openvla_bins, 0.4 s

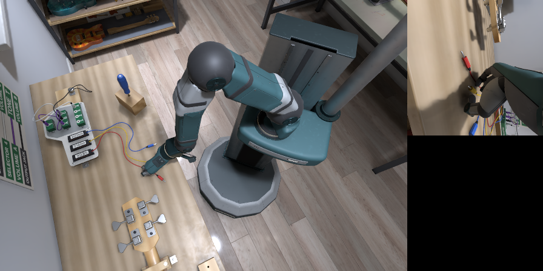R -215 113 945, -42 3 91, -67 67 -33, 15, tips 17 26 107, 17 68 108, 6 43 74. Base. Camera 1712, 3 -43 -90

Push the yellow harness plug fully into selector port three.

128 129 129 128 128 128 39 128 128 128 128 128 128 128 128 128 128 128 128
